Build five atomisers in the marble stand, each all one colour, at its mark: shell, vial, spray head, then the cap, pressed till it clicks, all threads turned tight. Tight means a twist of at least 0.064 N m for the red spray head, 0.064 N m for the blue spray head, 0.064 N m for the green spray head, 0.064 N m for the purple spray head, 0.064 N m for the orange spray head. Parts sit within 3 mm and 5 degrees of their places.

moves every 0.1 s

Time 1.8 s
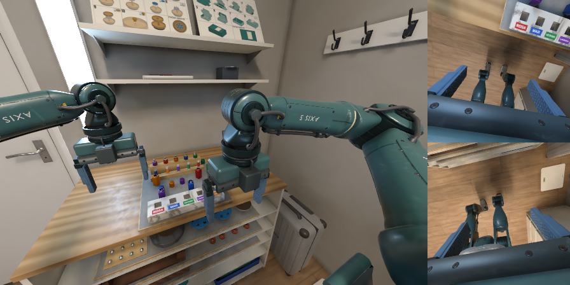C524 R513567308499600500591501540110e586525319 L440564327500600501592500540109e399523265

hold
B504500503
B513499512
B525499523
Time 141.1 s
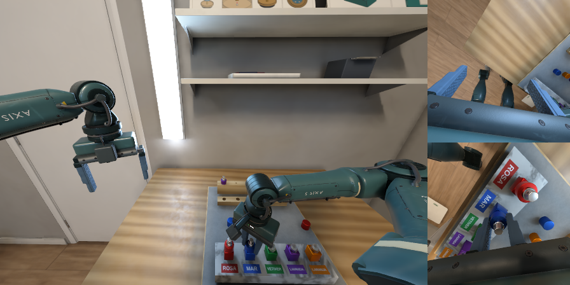C524 R529616317500600501430499571027e603552312 L440564327500600501592500540109e399522264

R500500500500550500500
R500500500499532500500
hold
hold
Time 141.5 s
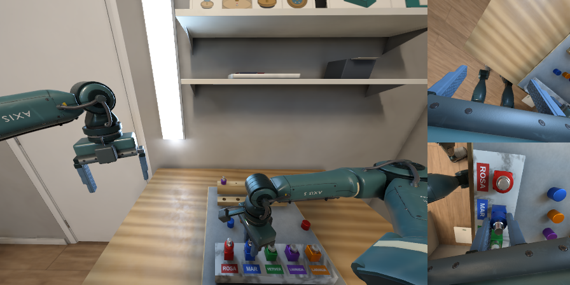C524 R529616317500600500471500596027e603553312 L440564327500600501592500540109e399522264

hold
R500500500500485500510
R500500500500469500509
R500500500500458500500
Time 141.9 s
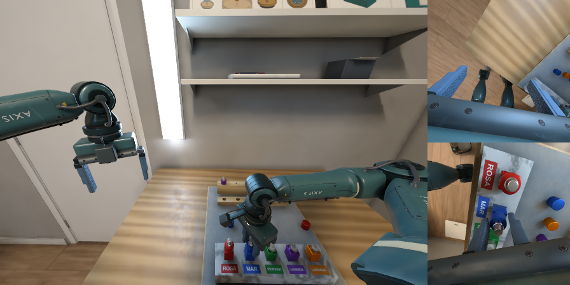C524 R529616317500600500449500586036e603553312 L440564327500600501592500540109e399522264

R500500500500451500500
R500500500500447500500e501498500
R500500500500447500500
R500500500500446500500
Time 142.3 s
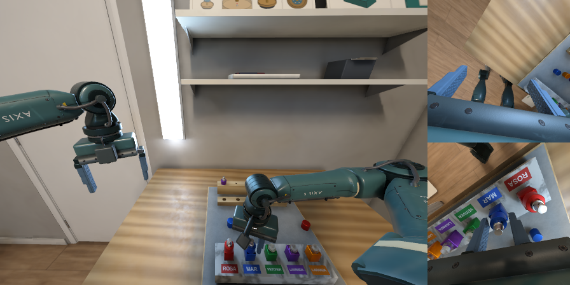C524 R529616317500600500403500525036e603553312 L440564327500600501592500540109e399523265

R500500500500446500500e501498500
R500500500500447500500
R500500499500447500500
R500500499500447500500e501498500
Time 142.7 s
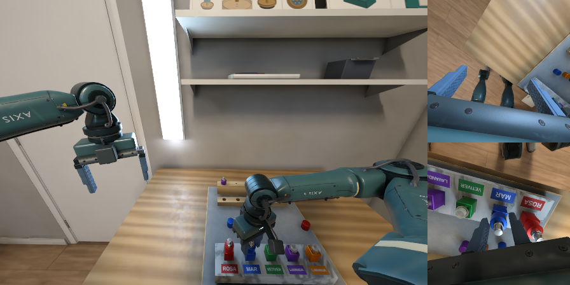C524 R529616317500600500415500447036e603553312 L440564327500600501592500540109e399523265

R500500500500446500500
R500500501500446500500
R500500500500446500500
R500500500500447500500e499496501
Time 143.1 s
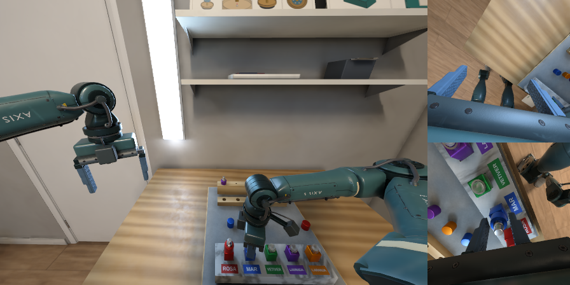C524 R529616317500600500482500402036e603552312 L440564327500600501592500540109e399523264

R500500500500447500500
R500500500500447500500
R501500500500447500500
R501500500500446500500
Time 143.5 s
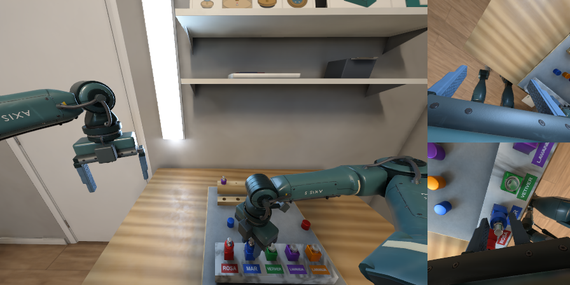C524 R529616317500600501559501419036e603551312 L440564327500600501592500540109e399522264

R500500500500446500500e498496501
R500500500500447499500
R500500500500447499500
R500500500500447500500
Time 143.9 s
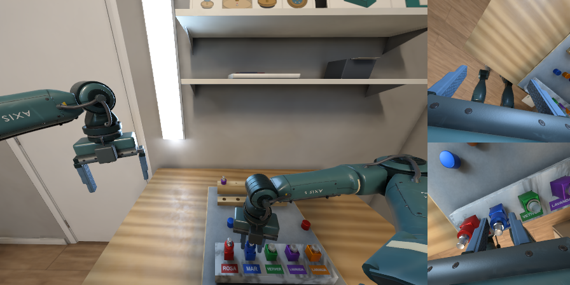C524 R529616317500600501599500488036e603550312 L440564327500600501592500540109e399522264

R500500500500446500500
R500500500500446500500
R500500500500447500500e498496501
R500500500500447499500
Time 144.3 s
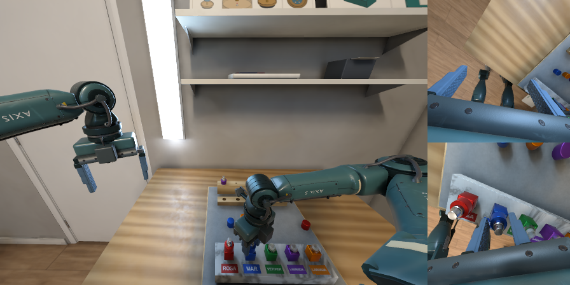C524 R529616317500600501576500565036e603549312 L440564327500600501592500540109e399522264

R500500501500450499500
R500500501500469500500
R500500500500490500500
hold
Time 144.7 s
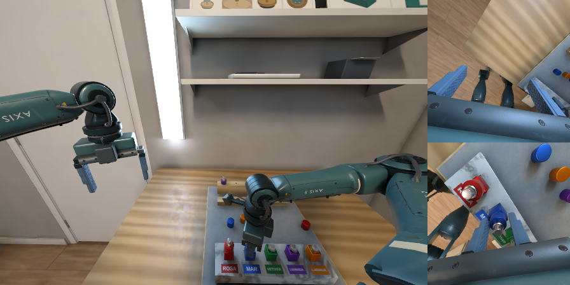C524 R529616317500600501537499593036e602549312 L440564327500600501592500540109e399522264

hold
R500500500500516500485
R500500500500532500500
R500500500500543500500
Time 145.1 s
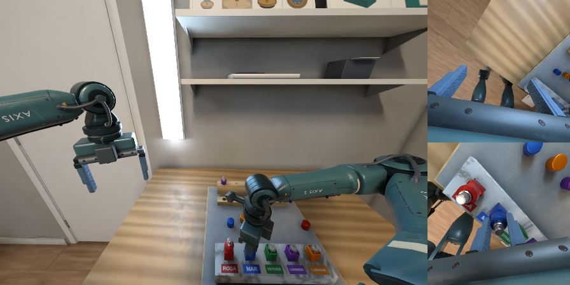C524 R529616317500600501558499581028e602550312 L440564327500600501592500540109e399522264

R500500500500551501500
R500500500500555501500e501500499
R500500500500555500500
R500500500500554500500
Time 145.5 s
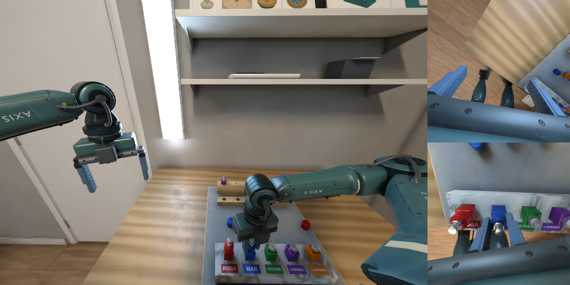C524 R529616317500600500599500514027e602550312 L440564327500600501592500540109e399522265

R500500500500555500500e500501500
R500500500500555500500
R500500500500556500500
R500500500501555500500e501500500
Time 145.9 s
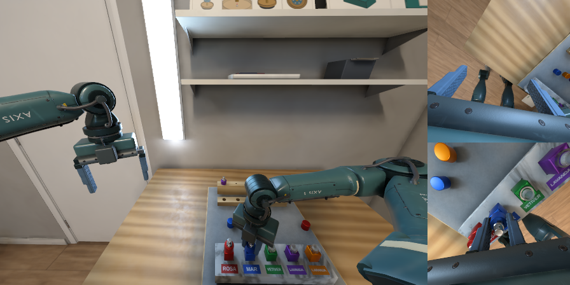C524 R529616317500600500582500443027e603551312 L440564327500600501592500540109e399523265

R500500500501554500500
R500500500500555500500
R500500500500555501500
R500500500500555500500e501498500
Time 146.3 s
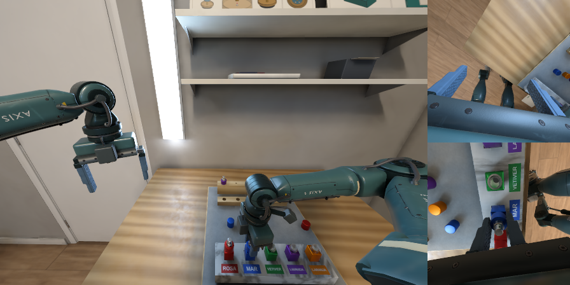C524 R529616317500600500502500400027e603552312 L440564327500600501592500540109e399522264

R500500500500555500500
R500500500500555500500
R500500500500553500500
R500500500500544500500
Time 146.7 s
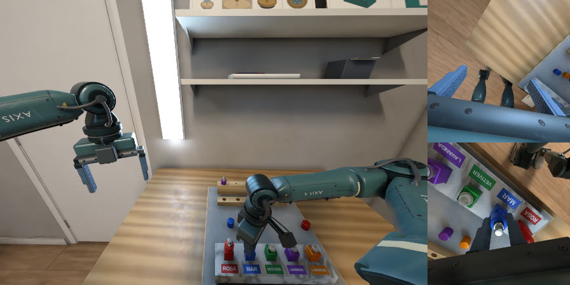C524 R529616317499600500428500431027e603552311 L440564327500600501592500540109e399523264

R500500500500534500500
R500500500500529500500
R500500500500528499500e498498502
R500500500500529499500
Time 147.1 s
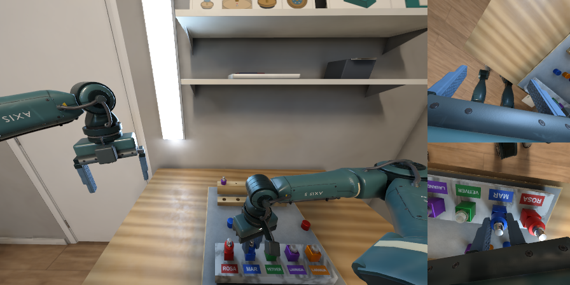C524 R529616317500600500404500472028e603552312 L440564327500600501592500540109e399523264

R500500500500527500500
R500500500500516500500
R500500500500506500500
hold
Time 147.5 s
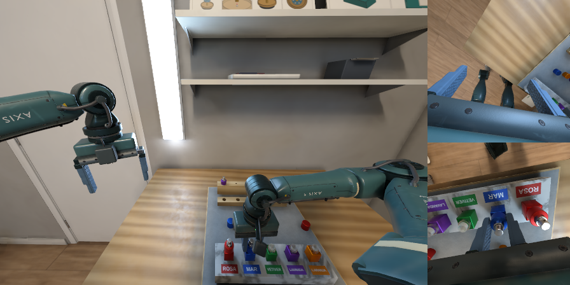C524 R529617317500600500400500497027e603553312 L440565327500600501592500540109e399523264

hold
R500500500500501500513
hold
hold
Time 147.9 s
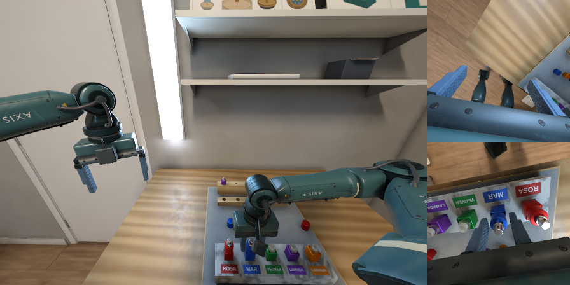C524 R529617317500600500400500498040e603553312 L440565327500600501592500540109e399523264

hold
R500496500
R500489500
R500481500
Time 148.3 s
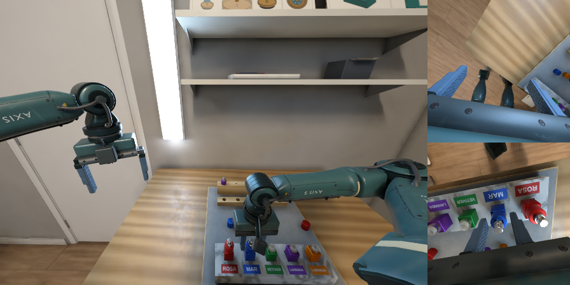C524 R529615317500600500400500498040e603552312 L440565327500600501592500540109e399523264

R500475500
R504473507500490500500
R512473520500473500500
R520480532500462500500
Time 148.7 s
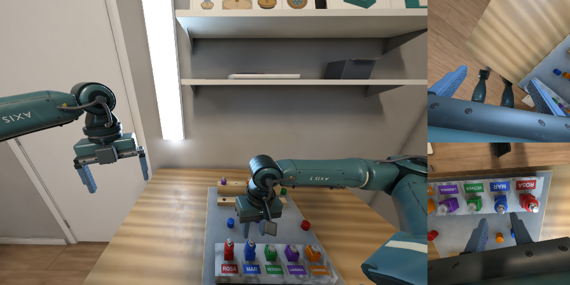C524 R531603321500600501402500478040e605549309 L440565327500600501592500540109e399523265

R525491539500459500500
R527498543500457500500
R528500545500455499500
R529500546501454499500
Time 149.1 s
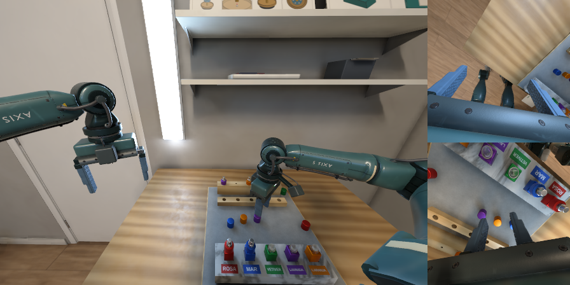C524 R543600339499600500436499424040e610549305 L440565327500600501592500540109e399523265

R529501546501455500500e501497499 Le500501500
R529501547500454500500
R529500547501454500500
R529500546501454500500
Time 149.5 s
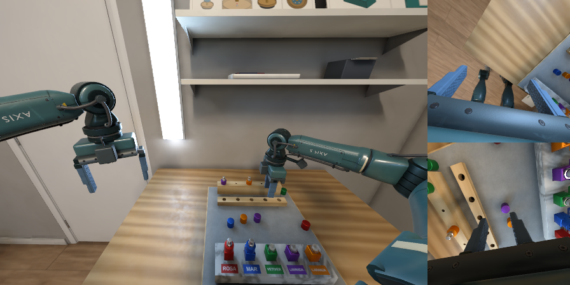C524 R557600359499600500499500400040e609548306 L440564327500600501592500540109e399523264

R529500546501455499500
R528500546501455499500
R527501545501456499500
R526504543500457499500
